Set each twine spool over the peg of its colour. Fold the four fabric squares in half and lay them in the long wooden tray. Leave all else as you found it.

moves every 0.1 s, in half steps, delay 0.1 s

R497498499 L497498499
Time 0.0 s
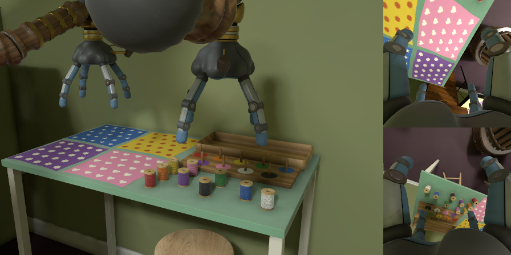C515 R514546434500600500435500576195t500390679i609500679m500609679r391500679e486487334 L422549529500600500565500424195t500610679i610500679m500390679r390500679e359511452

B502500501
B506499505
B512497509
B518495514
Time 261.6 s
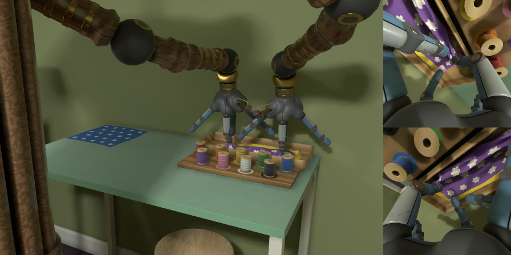C515 R576590542510597520528478593035t500473679i646500657m500527678r358500661e574478432 L533589563510597520474522406037t500528679i646500657m500471679r354500657e461503468

R492462497500498500500t500493500m500507500r497500497 L495464498500502500500t500506500m500494500e508484499
R488456498t500498500m500503500 L493458498t500503500m500497500e510482498
R486452501t500494500m500506500 L487454501t500505500m500495500e510484498
R482452503t500497500m500503500r497500497 L479454506t500503500e509486501
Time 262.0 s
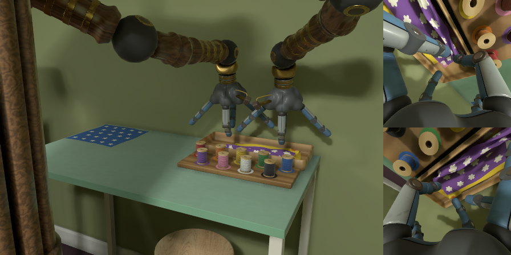C515 R574580542510597520527478594046t500467679i646500657m500533678r356500660e576472430 L532580563511597520473522406048t500534679i646500657m500466679r354500657e463500464

R474454506498500501500t500495500m500505500e500474517 L473454508498500501500t500504500m500496500
R471454509496500501500 L471456509
R476462510t500496500m500504500 L475462508t500503500m500497500
R481474507 L481474506498500501500
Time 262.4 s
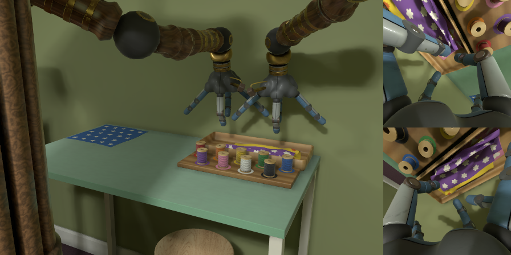C515 R570572543509598519527479594055t500462679i646500657m500537678r356500660e576468432 L527572565511598519473522406055t500538679i646500657m500463679r354500657e464499462

R490486502r497500497 L490486502m500498500
hold
R497498499
hold
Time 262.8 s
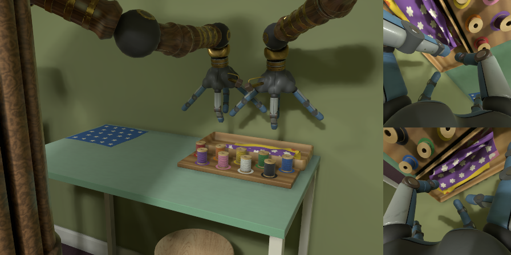C515 R569569544509598519527480594059t500460679i646500657m500539678r356500660e576466433 L526569565510598519473521406059t500539679i646500657m500460679r354500657e464498462

hold
B500507500
B500519500
L492498501500500500500 B500532500
B501543500
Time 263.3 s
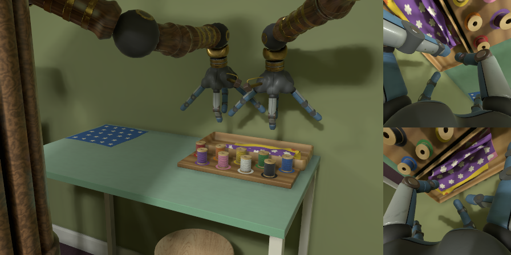C515 R565570546509598519528480594059t500460679i646500657m500539678r356500660e570466436 L522569567510598519473521406059t500539679i646500657m500460679r354500657e458498465

B501552500
B501558500
B501561501
B501561501
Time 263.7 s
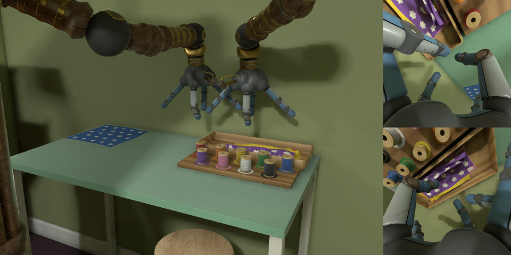C515 R542569558509598519527480594059t500460679i646500657m500539678r356500660e547466448 L499569579510598519473521406059t500539679i646500657m500460679r354500657e435498477

B500558500
B500553500
B501545500
B501535500
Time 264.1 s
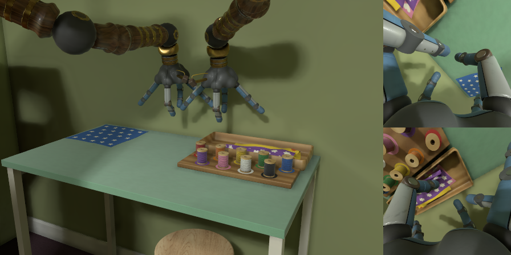C515 R522569568509598519527480594059t500460679i646500657m500539678r356500660e531466456 L479569589510598519473521406059t500539679i646500657m500460679r354500657e419498485

B500524501
L501498497 B500511501
hold
hold
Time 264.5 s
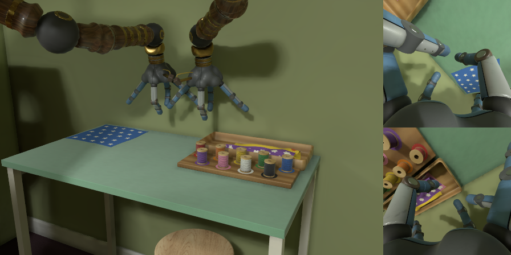C515 R512569573509598518527480594059t500460679i646500657m500539678r356500660e520466462 L469569595510598518473521406059t500539679i646500657m500460679r354500657e408498491

hold
hold
hold
R492496501
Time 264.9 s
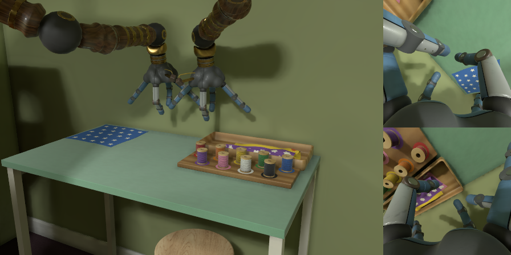C515 R513569572509598519527480594059t500460679i646500657m500539678r356500660e521466462 L470569594510598519473521406059t500539679i646500657m500460679r354500657e409498490

hold
hold
hold
R490498502 L490498502
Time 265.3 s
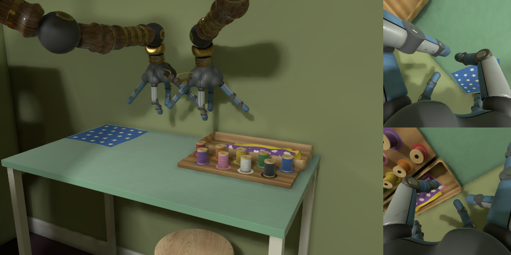C515 R512569573509598519527480594059t500460679i646500657m500539678r356500660e521466462 L469569594510598519473521406059t500539679i646500657m500460679r354500657e409498491

R481498507 L481500507
R468500513498500501500 L469502514498500501500
R458504519m500501500 L457504521t500501500m500499500
R448506525498500501500e481506544 L448506525498500501500
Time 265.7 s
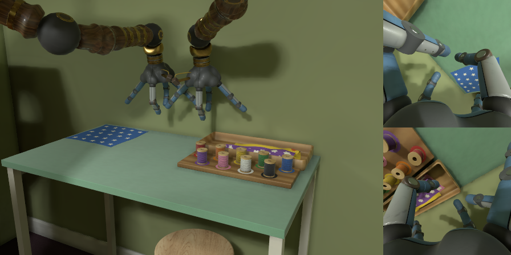C515 R509570574509598518527480594059t500460679i646500657m500539678r356500660e520467464 L466570596509598518473520406059t500539679i646500657m500460679r354500657e408499491

R438506529498502501500 L440506528496502501500
R433504531496502501500 L433508533e492506529
R427508533t500499500 L427508538496500501500t500501500e491504532
R424508537496500501500 L425508538497500503500e489508537
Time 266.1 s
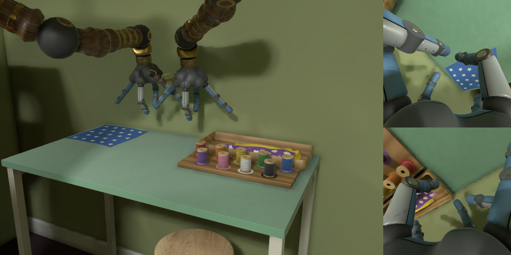C515 R496572581508598516528483594060t500460679i646500657m500540678r356500660e515468473 L454572602509598516472518406061t500540679i646500657m500460679r354500657e406501494

R422510537496500501500 L425512538497500503500e486510540
R424510537496500501500 L425512538496500501500e486510540
R425512534496500501500m500501500 L426512536496502501500e485508543
R431512532 L432512534497500503500
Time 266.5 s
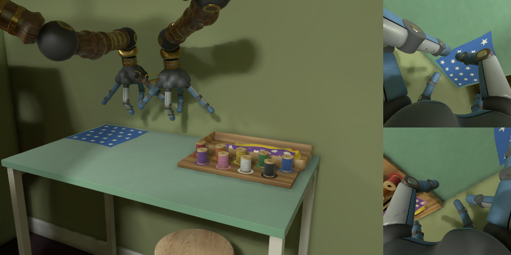C515 R478575590506599512529486595061t500459679i646500657m500540678r356500660e505471489 L436575612507599513471515405062t500541679i646500657m500459679r354500657e403504502

R436510530498502501500 L436510530497500503500m500499500
R439514526496502501500 L438514529496500501500
R440516528497500503500e454516546 L441516530496500501500
R439520531497500503500 L439522531495500504500
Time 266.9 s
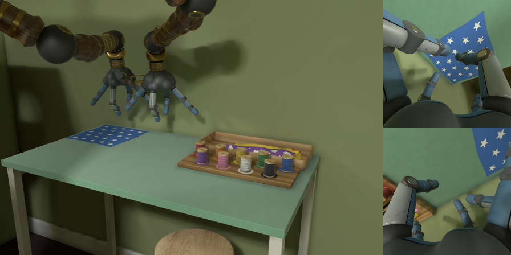C515 R464578596505599509530489595062t500459679i646500657m500541678r356500660e496475499 L422578619506599510471511405062t500541679i646500657m500459679r354500657e399507509

R435522530496500501500 L435524532495500504500e479502549
R433526531496500501500 L433526533494500502500e477502550
R433528531496500501500t500499500m500501500 L435528530494500502500t500501500e473504552
R436530530494500502500 L435530530494500502500e471504550
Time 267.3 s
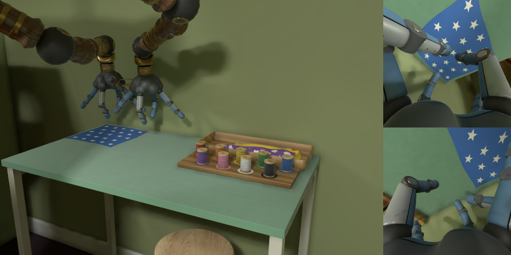C515 R452583603503600507530493595062t500459679i646500657m500541678r356500660e486478506 L410583625504600507470507405063t500541679i646500657m500459679r354500657e396508516

R438528527494500502500 L439528531496500501500
R443526525497500503500 L444528527497500503500
R449524524499500503500 L449526524497500503500
R456522520498500501500 L456522520496500501500
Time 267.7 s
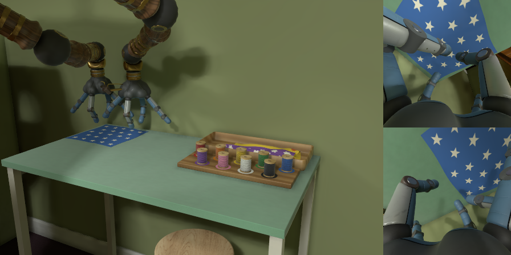C515 R438590609501600502530498595064t500458679i646500657m500542679r356500660e472483515 L396590632502600503470503405064t500542679i646500657m500459679r354500657e390509526

R463518515498500501500 L464518517
R474512510 L474512510498500501500
R485506506 L484506504
R494500500 L494500500
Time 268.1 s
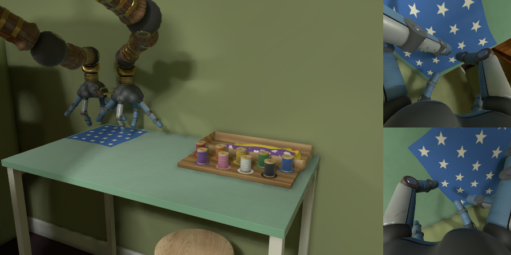C515 R430595613500600500530500595064t500458679i646500657m500542679r356500660e460487520 L388595636501600500470500405064t500542679i646500657m500459679r354500657e384510532

R499498496500500500500 L499498498
hold
R499498498
hold
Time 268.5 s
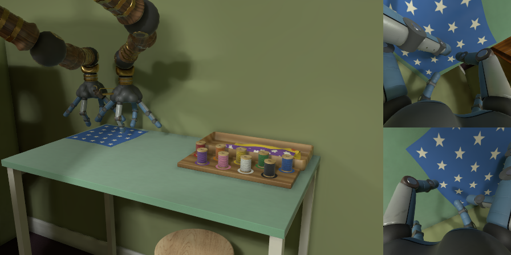C515 R430595613500600500531500595064t500458679i646500657m500542679r356500660e459487520 L388595636500600500470500405064t500542679i646500657m500459679r354500657e384511532

hold
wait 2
L501498497
hold
hold
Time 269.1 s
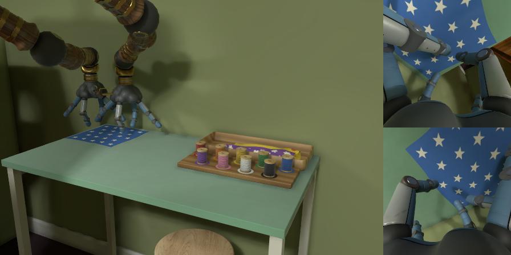C515 R429595614500600500530500595064t500458679i646500657m500542679r356500660e459487520 L388595636500600500470500405064t500542679i646500657m500459679r354500657e384511532

hold
R499502496e485500506 L499502498
R499508496e483502507 L499508498
R499514498 L499514496
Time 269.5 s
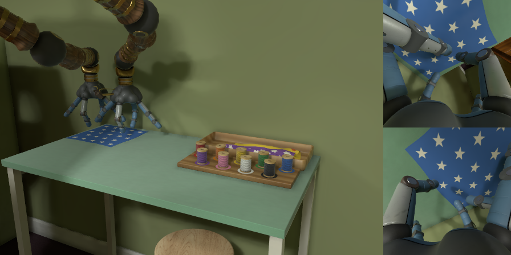C515 R429596614500600500530500595064t500458679i646500657m500542679r356500660e459487520 L388596637500600500470500405064t500542679i646500657m500459679r354500657e384510532

R500518496 L499520496
R499520496 L499522498501502502500e491498514
R499520496501500502500 L499520498
R499516496 L499514498
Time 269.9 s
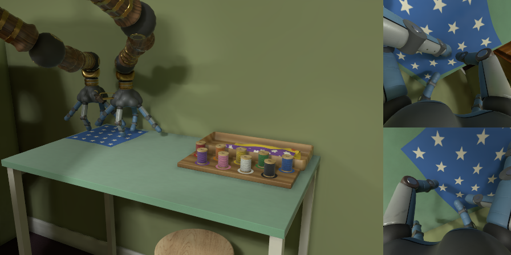C515 R429600614500600500530500595064t500458679i646500657m500542679r356500660e457489520 L388601636500600500469500405064t500542679i646500657m500459679r354500657e383512533

R499510496 L499510498
R499504496 L499504498
hold
hold
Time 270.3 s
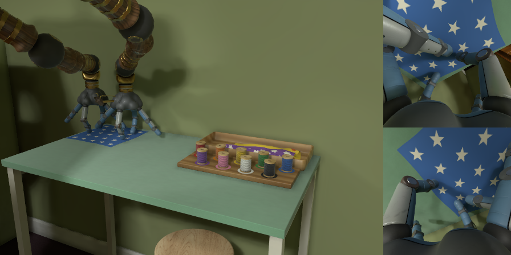C515 R429603613499600500531500595064t500458679i646500657m500542679r356500660e455491520 L388603637500600500469500405064t500542679i646500657m500459679r354500657e382512533

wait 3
R500496496
hold
hold
R501498497
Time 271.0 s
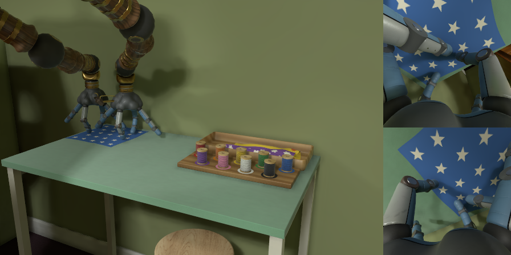C515 R429603613499600500531500595064t500458679i646500657m500542679r356500660e456491520 L388603637500600500469500405064t500542679i646500657m500459679r354500657e382512533

hold
hold
R499500496 L499500498
R499502496 L499502498
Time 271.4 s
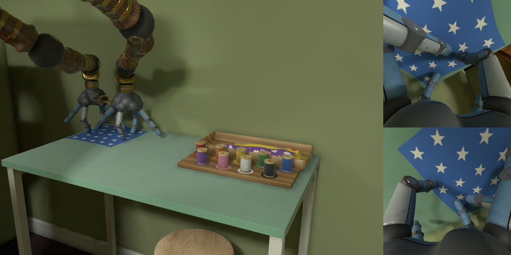C515 R430603613499600500531500595064t500458679i646500657m500542679r356500660e456491520 L388603637500600500469500405064t500542679i646500657m500459679r354500657e382512533

R499502496 L499502496
R499502496 L499502496
R499504498 L499504498m500499500
hold
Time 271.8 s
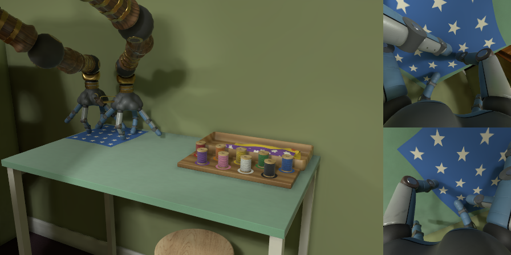C515 R430603613499600500530501595064t500458679i646500657m500542678r356500660e455491520 L388603637500600500469500405063t500542678i646500657m500459678r354500657e382512533

Lm500499501
R499506496m501500501 L499504496
L499506496t500500501
hold
hold
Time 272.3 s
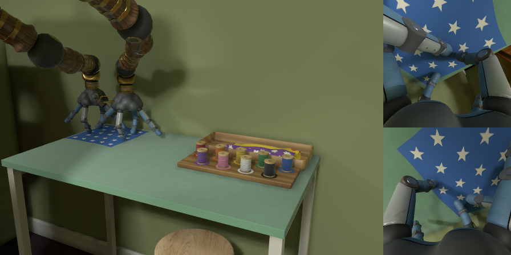C515 R430603613499600500531500595064t500458679i646500657m500542679r356500660e455491520 L388603637500600501469500405063t500541679i646500657m500459678r354500657e382512534

hold
Rt500502500m501498500r498500498 Lt500497500m500502501
Rt500504500m500495500 Lt500495500m500504500
R499508496 L499508498m500505500
Rt500499500r497500497 Lt500494500m500505500
